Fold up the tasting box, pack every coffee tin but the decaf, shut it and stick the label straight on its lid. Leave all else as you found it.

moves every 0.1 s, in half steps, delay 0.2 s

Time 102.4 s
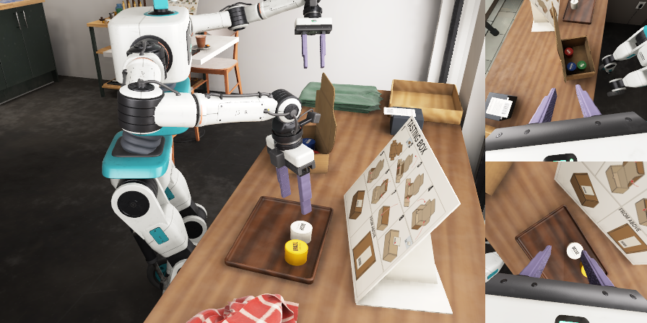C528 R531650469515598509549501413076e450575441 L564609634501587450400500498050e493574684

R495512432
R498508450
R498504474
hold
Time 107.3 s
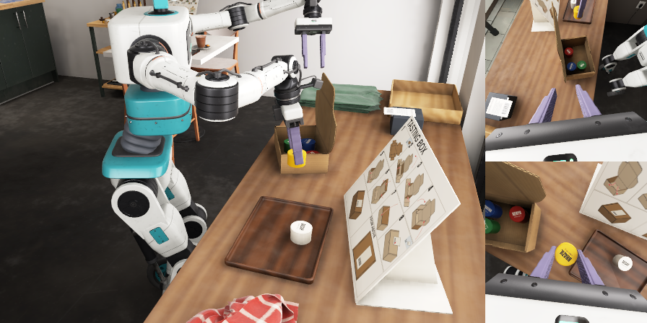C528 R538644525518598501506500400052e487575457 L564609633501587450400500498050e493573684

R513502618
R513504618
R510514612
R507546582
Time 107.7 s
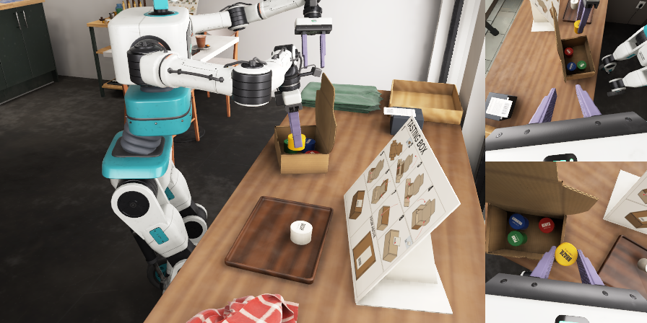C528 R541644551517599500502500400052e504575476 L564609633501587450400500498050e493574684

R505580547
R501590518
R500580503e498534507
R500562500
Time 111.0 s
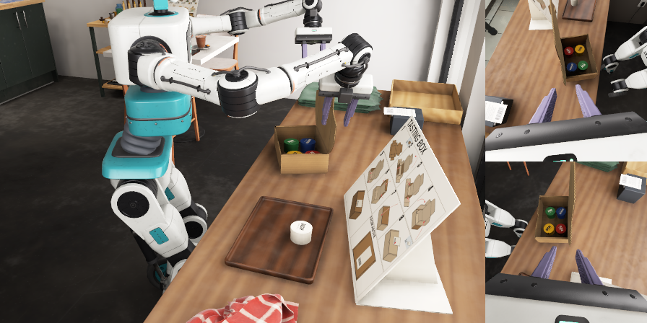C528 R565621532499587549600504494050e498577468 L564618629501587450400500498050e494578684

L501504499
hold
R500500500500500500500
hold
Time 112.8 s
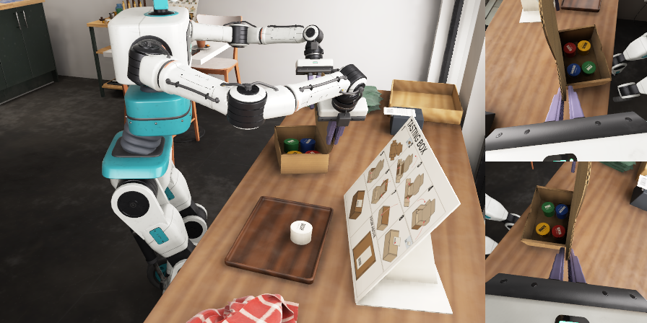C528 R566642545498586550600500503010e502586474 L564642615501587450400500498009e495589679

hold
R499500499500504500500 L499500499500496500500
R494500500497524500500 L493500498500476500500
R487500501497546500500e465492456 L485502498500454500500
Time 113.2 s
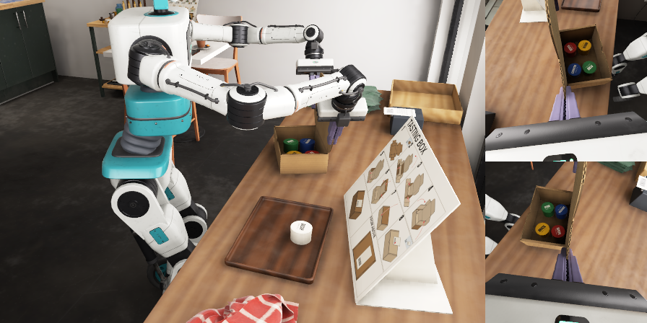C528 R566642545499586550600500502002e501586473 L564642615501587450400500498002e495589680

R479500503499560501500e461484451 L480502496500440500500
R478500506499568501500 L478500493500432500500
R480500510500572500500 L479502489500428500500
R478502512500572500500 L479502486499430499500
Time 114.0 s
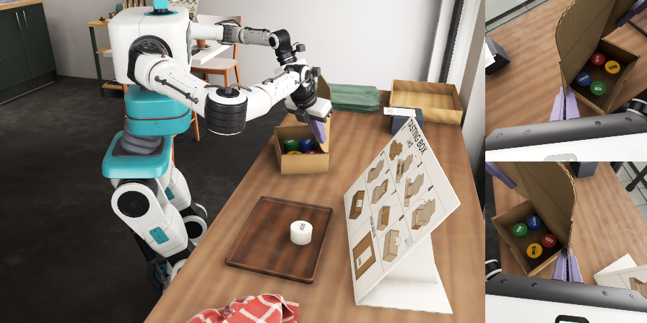C528 R559642548540585534567498426002e491585462 L557642612541585468436502423002e484590693

R491504519503566494500 L491506478496434493500
R489506518505558487500 L491508481494442487500e534522442
R489510512505542479500 L489512485494460478500
R487514506504522472500 L488516492497480470500
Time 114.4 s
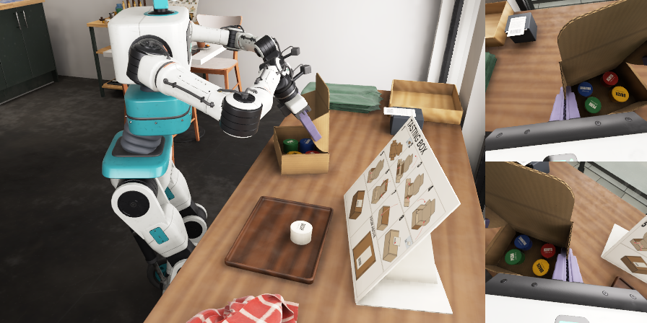C528 R556642552556583510520499402002e499591472 L554642607556583493485501401002e491594682

R486518502500508467500 L486518496499492466500
R487518501500502467500e490530504 L486520499499498466500
R489518499499500469500e490528504 L487520501500500467500
R490518501499500472500e490530507 L490520501500500470500
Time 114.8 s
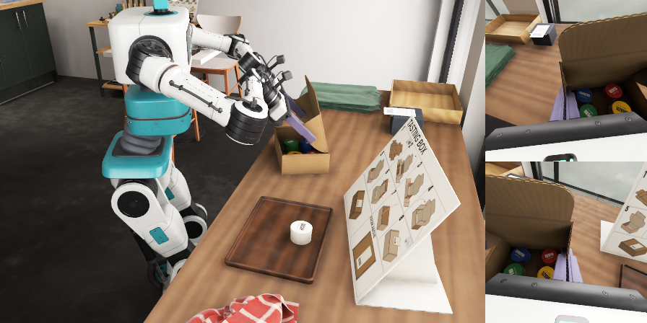C528 R553645553573568500499502400002e501599478 L552645605573568504505500400002e492601677

R493512501498500480500 L493516498498500480500
hold
hold
L500504500
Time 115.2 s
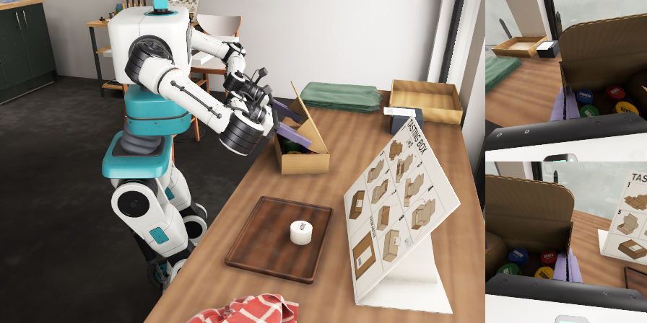C528 R551648554587549501499502400002e498605479 L550648605587550504506499400002e489608677

hold
hold
hold
R501502501499500501514
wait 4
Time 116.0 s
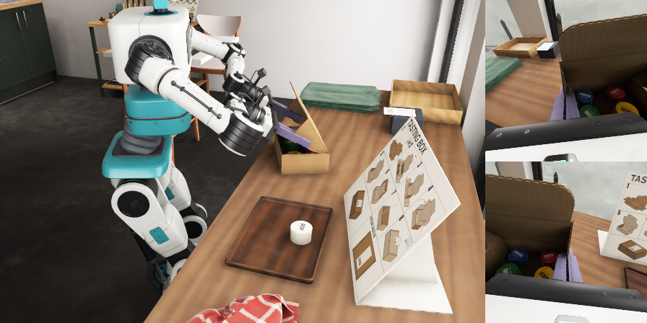C528 R551648554587549501499502400002e498605479 L550648605587549504506498400002e489608677

hold
R494498500500500506500
R475496499500500521500
R453490499500500538500
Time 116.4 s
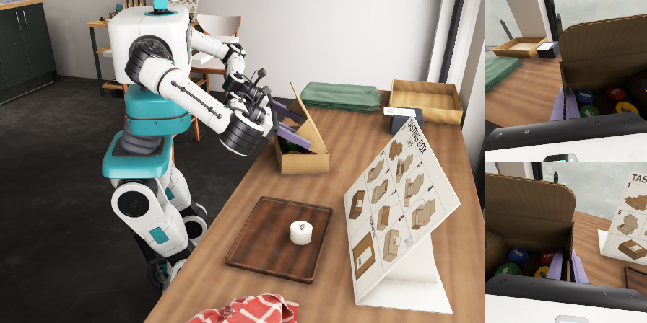C528 R551648554586550500499502400016e498605479 L549648605587549504506498400002e489608677

R442482496496496547500
R445474493492486548504e509452483 L501504501501500501500
R464466490484468536500e502440469
R482458484476454524508
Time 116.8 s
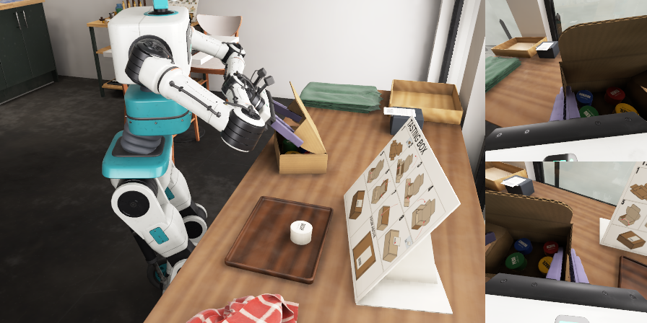C528 R542646553572569501500501400016e499601478 L549648605587550503505498400002e488608678

R492454480474448519500
R497452479474446519504
R500454479474446519500
R504452483475448520507
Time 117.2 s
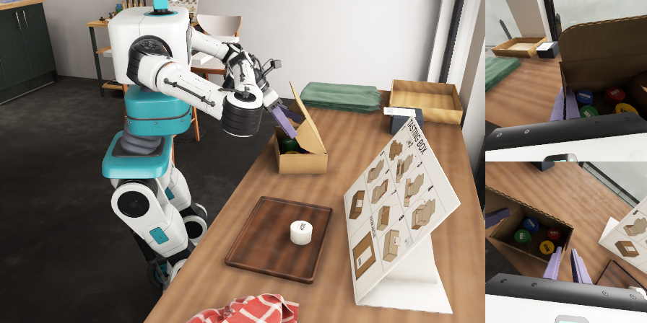C528 R537637550554584507532488406024e498588470 L549648605587549503505498400002e488608678

R508448490475448520500
R514444501476448522511
R525440515478448523500
R533436527479446524511
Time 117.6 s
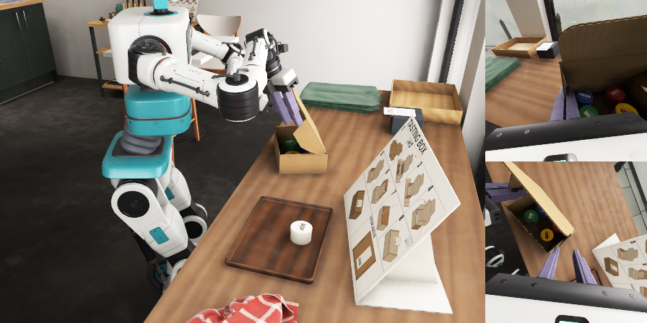C528 R538624546535593509572479434044e499575469 L549648605587549503505498400002e488608678

R535436536479446524500
R536444546480450523500e544434596
R536464567486456521500e536430605
R537482585492462515500e530456610
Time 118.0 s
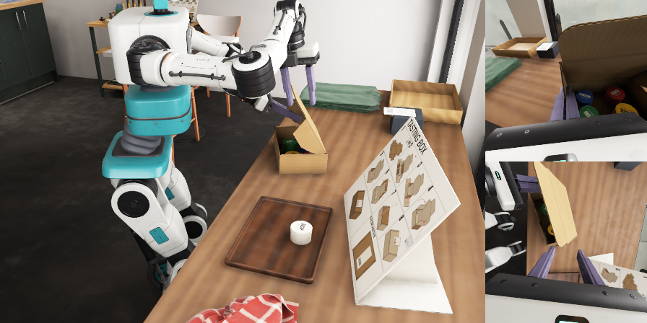C528 R544612552517598505593486466057e507568481 L549648605587549503505498400002e488608678

R534504596497468511500
R527522595500476508500
R513536580500488503500
R497540559
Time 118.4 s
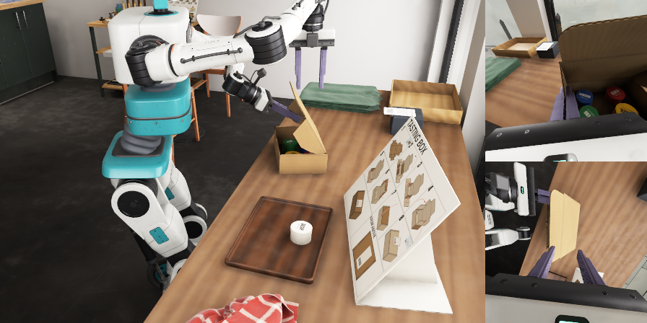C528 R551607569501600500600499497057e514558506 L549648605587549503505498400002e488608678

R482538530500500497500
R471532507
R475530499
R477532499 L501504501
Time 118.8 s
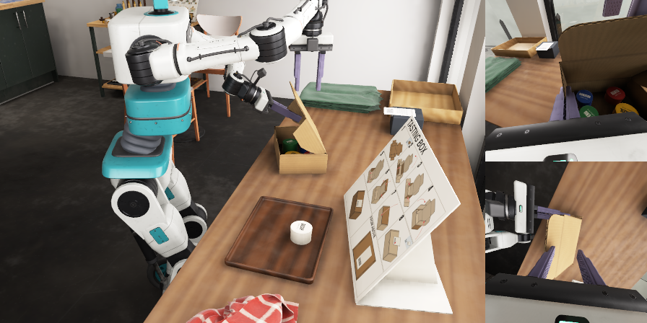C528 R550614583500600499600500503057e516562518 L549648605587549503505498400002e488608678

R482538498e502516487
R485542498e501514486 L501504501501500504514
R485544498
R487542498 L494502500501500507500
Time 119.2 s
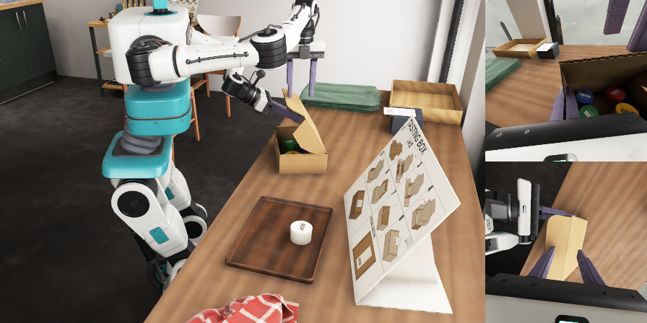C528 R545620583500600500600500502057e516565514 L549648605588548503505498400002e488608678

R499540499 L470502500499500514500
R511536498 L448500499499500520500e501494501
R511526498 L439502498500502521500e501494501
L447498505500502521495e500492508
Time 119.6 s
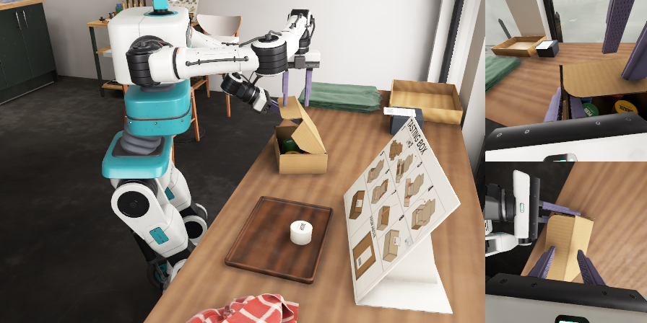C528 R542627583500600500600500503057e516568513 L546648605585552503504498400016e488609678

L473490524496502528500
L498480542490504539491
L507474556486506550500
L514474557482506554484
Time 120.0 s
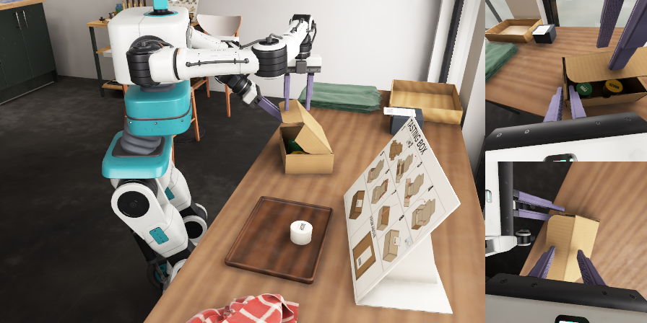C528 R543630582499600500600501503057e516570513 L536647608572569500503497400016e486602686

L532484547473510551500
L552496534467512547500
L573508520461514538500
L582518510457514531500
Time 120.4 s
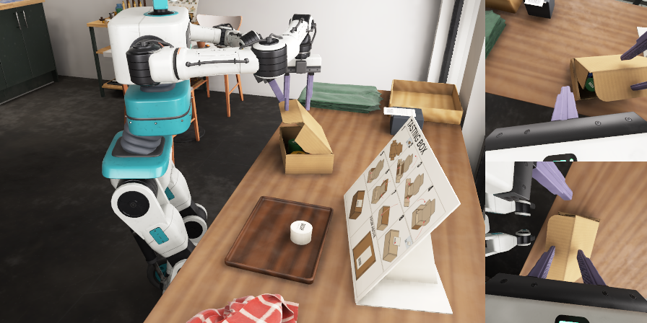C528 R543630582499600500600501503057e516570513 L540642619545588486501484401000e479593696

L576522507463512525500
L566520505469510523500
L562520503472508520500
L554524488472508517500
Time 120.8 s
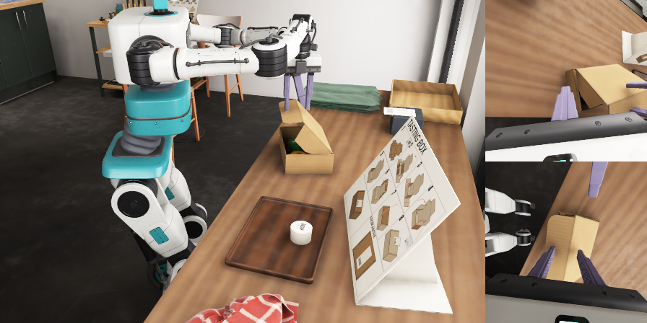C528 R543630582499600500600501503057e516570513 L557644622519588456499456410000e482594693

L545530467471508513500
L538536449471506510500
L522544426474502507500
L506548403477500502500
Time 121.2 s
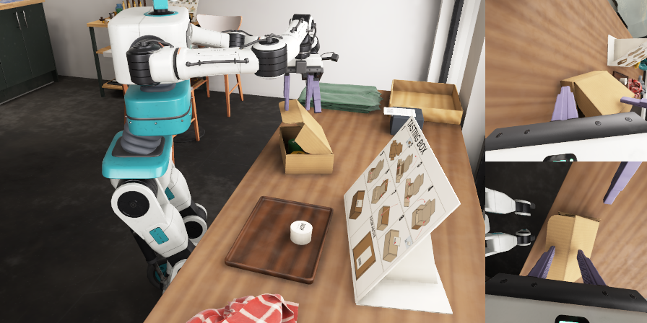C528 R543630582499600500600501503057e516570513 L570650618503575434500434425000e495599674

L499550395477498499500
L495554396480498499500e503538446
L485570406490500501500e499538452
L476584417500502503500e495538459
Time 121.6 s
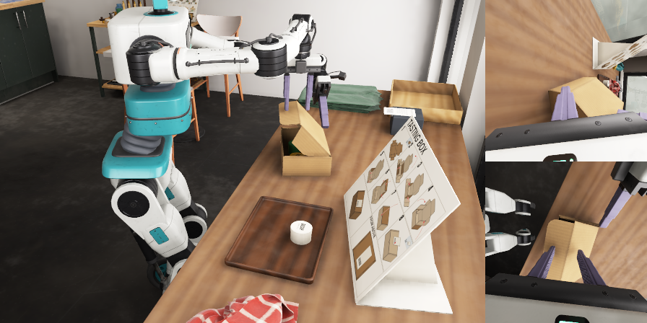C528 R543630582499600499600501503057e516570513 L572655600502562421501421438000e497605664

R506504497501500501500 L505504514503500503510e500496506
L506506500501500501505
L506504473
R501500499499500499500
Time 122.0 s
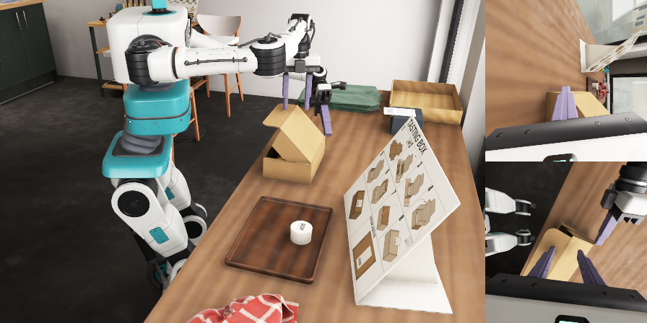C528 R542630582499600500600501503057e516570513 L572656590503554416501416446000e498607659

R501500501 L501498507
hold
L501502504500500500500
B500500499
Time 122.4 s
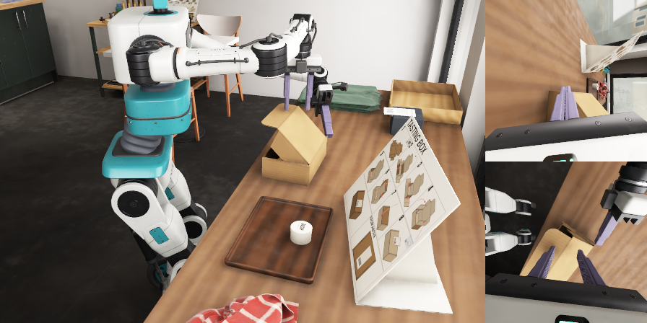C528 R543630582499600499600501503057e516569513 L573656587504553415500415447000e497608658

R501502504 L501500504500498500500 B500500497
R501502507 L500500506 B500500494
R501502507500498500500 L500500508 B500500491
R501502507 L499500511500498500500 B500500488
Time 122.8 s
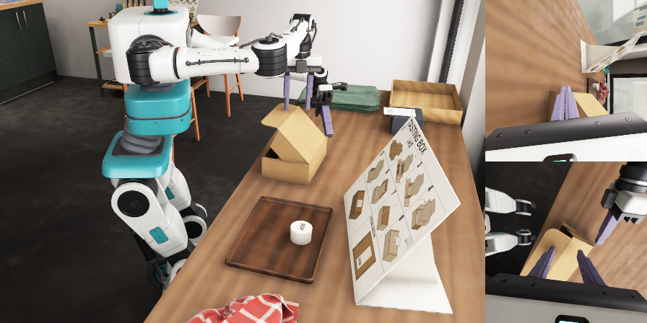C528 R543630582499600499600501502057e516569513 L573656586504553415500415447000e498609658

R501502510499496499500 L499502517500496500500 B500500486
R501502516499496499500 L498502521500496500500 B500500484
R499502520500494500500 L499502525500496500500 B500500482
R499502523501494499500 L499502528500494500500 B500500480
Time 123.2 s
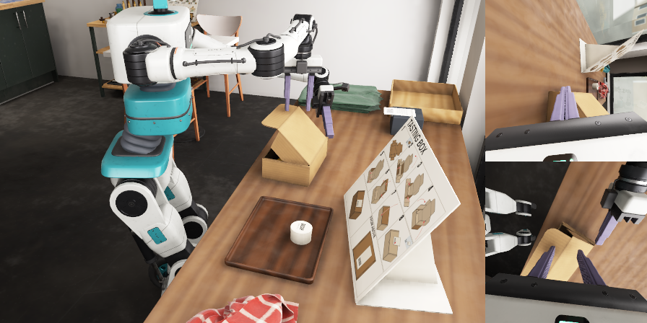C528 R543630580499600499600501501057e513569512 L573656584503552415499415447000e499610659

R500502527501494499500 L497502532500494500500 B500500479
R500502530500492500500 L497500538500494500500e484502539 B500500479
R500502533499492499500 L498502540500492500500e484500542 B500500478
R500502533499492499500 L499502541500492500500 B500500477
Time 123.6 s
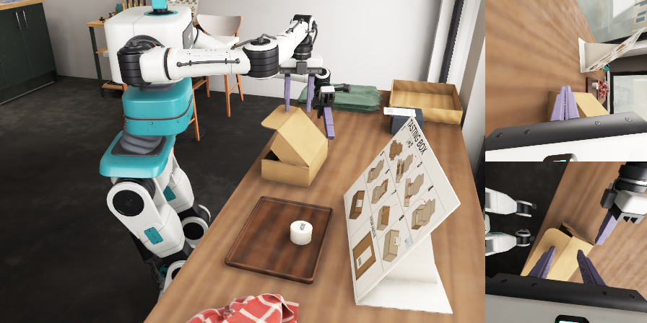C528 R543630578499600500600501499057e510570512 L573656582501553415498415447000e501611660

R501502534500492500500 L498502542500492500500 B500500477
R500502535500492500500 L498502542500492500500 B500500477
R500502535499490499500 L498502545500492500500 B500500478
R500502535499490499500 L498502542500492500500 B500500479
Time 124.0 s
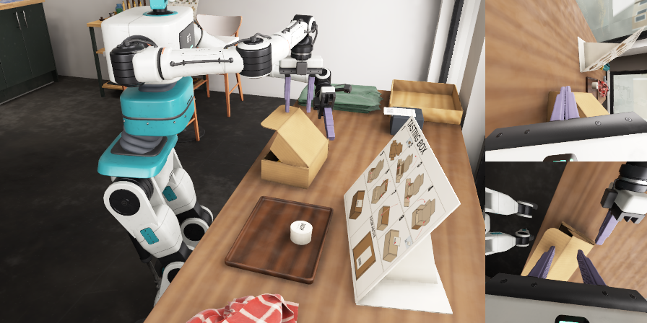C528 R543630577499600500600501498057e506569513 L573656580501552415498415448000e503611664

R501502534500492500500 L498502542500492500500 B500500480
R501502534501492499500 L499500541500492500500 B500500482
R500500533500492497500 L500500538501492501500 B500500484
R501500531499492499500 L500500538500494500500 B500500485
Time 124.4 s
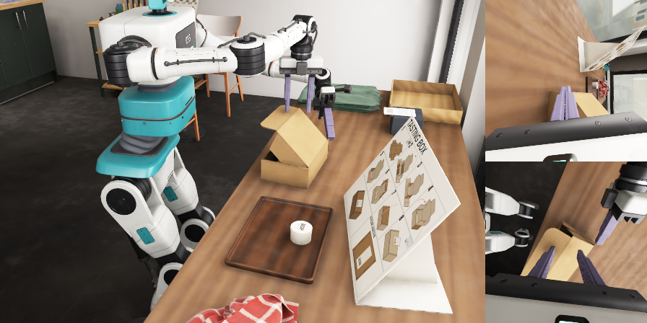C528 R543630577498600499600502499057e502569516 L573656580501552415497415448000e504612667

R501502528500494500500 L500500535500494500500 B500500487
R500502524501496499500 L500500530499494501500 B500500490
R499502523501496499500 L499498525499496501500 B500500492
R499502520500496500500 L499502523500496500500 B500500495
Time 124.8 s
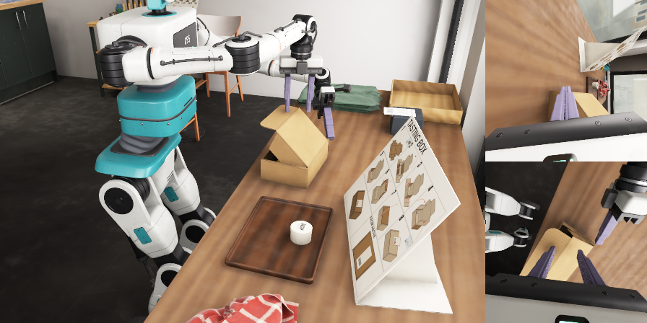C528 R543630578499600499600501500057e499569519 L573656582501553415498415447000e504612669

R501500516500496500500 L499502517 B500500497
R501500513 L501500513500498500500
R501500507 L501500510500498500500
R500502506 L498500507500498500500
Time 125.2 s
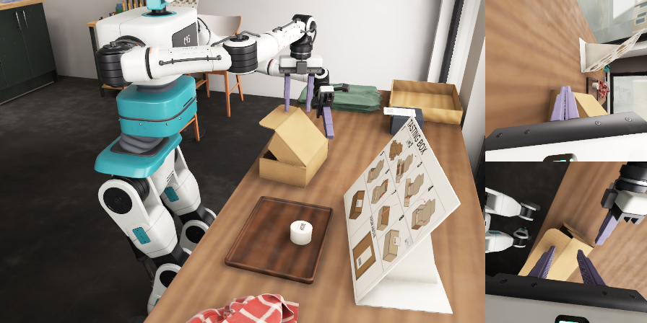C528 R543630580499600499600501501057e498569522 L573656584502552415499415448000e503612672

L500500503
hold
hold
hold
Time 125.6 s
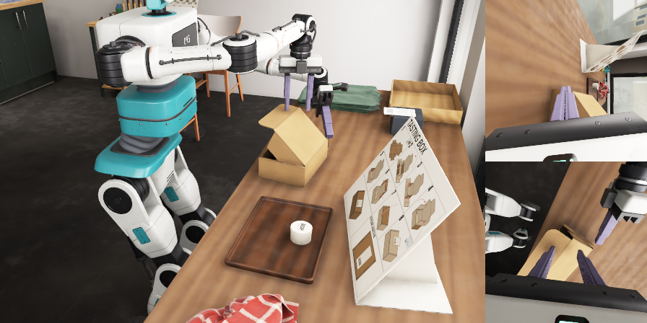C528 R543630581499600499600501501057e498569523 L573656585503553415500415447000e503612673

R500500500 L507496496509516495500
L516494491516530488500
L522494485520538487500
L519496485522540488500
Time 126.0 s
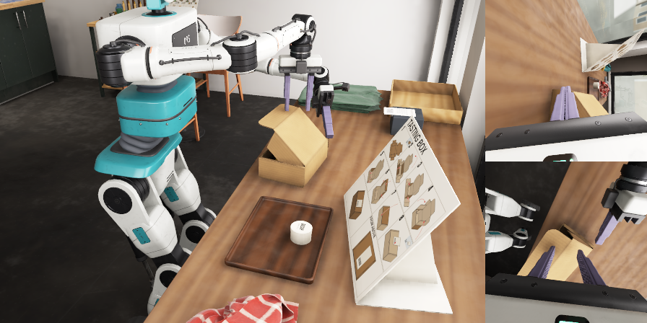C528 R543630581499600499600501501057e498569522 L574656585500555416496416446000e505611671

L513500475525538488500
R499500499500502500500 L505510463526530490500
R490500492500514500500 L491522451524520494500
R479502486500526500500 L476532441523512498500
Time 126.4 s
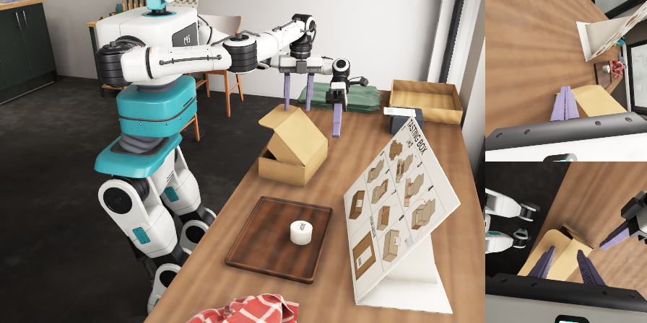C528 R543630581499600499600501501057e498569522 L577655581483568428471427438000e518603652

R474502483500532500500 L468536435513508502500
R474502480500534500500 L464534433503506506500
R474502480499536499500 L462530440497504508500
R474502483499536499500 L464526446497502508500
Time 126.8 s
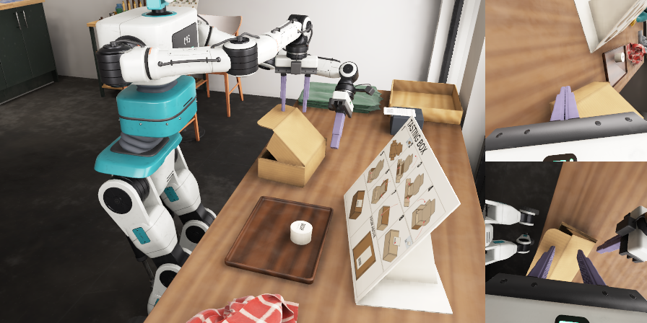C528 R540630579499600500599501484057e498570517 L573661568476578442462437432000e521600638

R474502483500534500500 L469520457494504508500
R478500485500528500500 L474514472492504510500
R488500489500516500500 L487508485
L496502496497500503500
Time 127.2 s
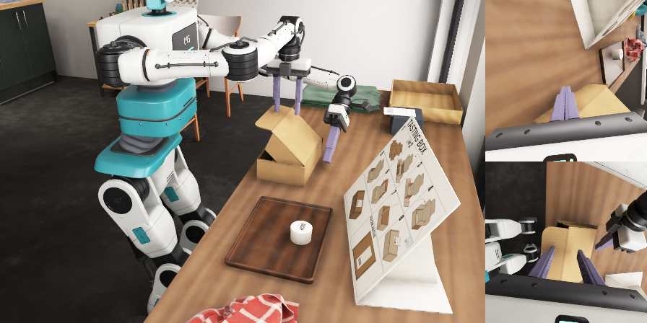C528 R534630575500600500591500458057e498571509 L565667557469574441464433435000e520604630

hold
R500502500499500501500
hold
hold
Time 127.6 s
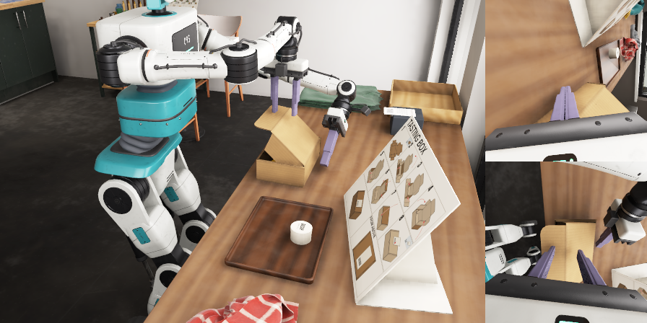C528 R532630574500600500588500452057e498571507 L564668555466572439466430437000e520604627

hold
L493500504496492501500
L485500508491484502500e488534576
L483502510488482505500e482532576
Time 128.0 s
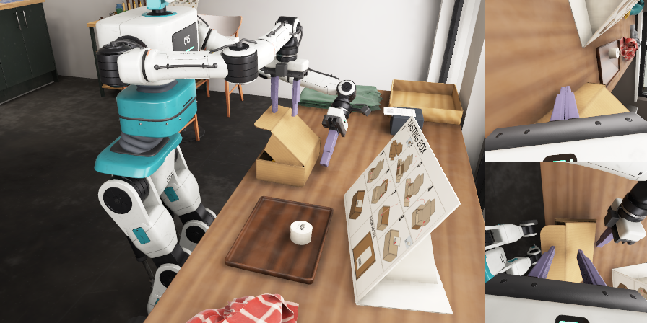C528 R532630573500600500588500452057e498571508 L563668555468571437467429437000e519606631

R499502501500498500500 L481500509487486506500
R494510505500486500500 L483500508488492505500
R490518509500474497500e500502500 L486498505490496504500
R490518507496480490500 L490498504
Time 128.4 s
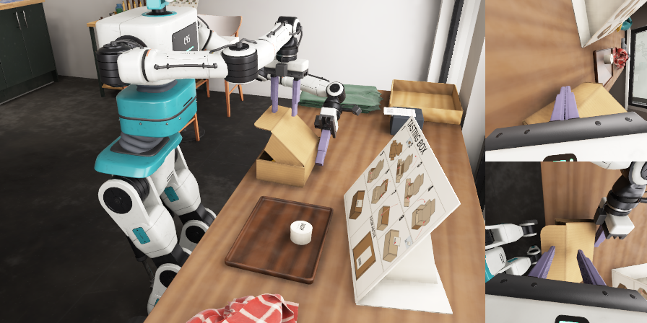C528 R532631574500600500590500456057e498572508 L559668557472564428476423440000e515612644

R494514500494494484500 L496500501497500503500
R497514497492500483500
R499514493492500483500
R502516493495500486500
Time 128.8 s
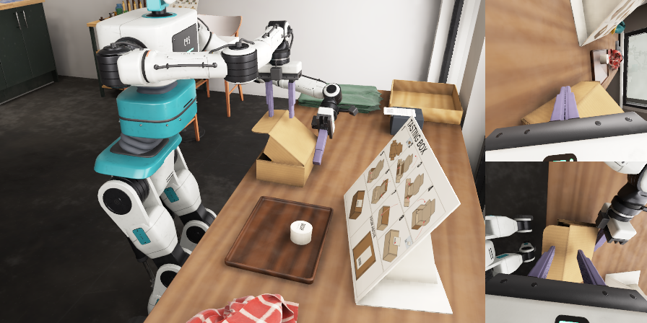C528 R530634575508600497593491464057e498571507 L558668557472561426478421443000e514614646

R505518490496500490500
R508518490496500493500
R509518489497500494500
R510518491499502499500 L500500500
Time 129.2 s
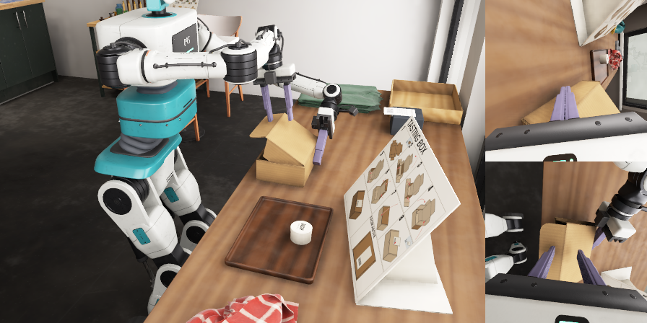C528 R530637574517598494592482465057e498571506 L558668557472561426478421443000e514614646

R513520488
R513522488500500503500
R513522488500500503500
R513516491
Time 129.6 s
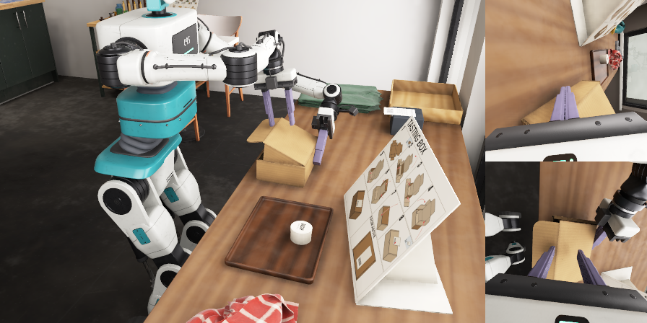C528 R531640573517598493592481465057e498573505 L558668557472561426478421443000e514614646

hold
hold
R506502495500502497500
hold
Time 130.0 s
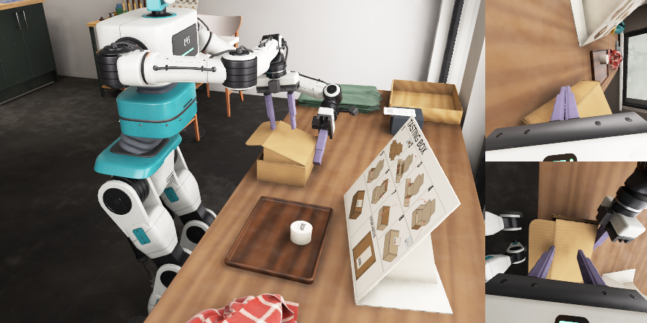C528 R532642572515599494592483465057e498575505 L558668557472561426478421443000e514614646

hold
hold
R504506499504500513500
R501508501509498527500
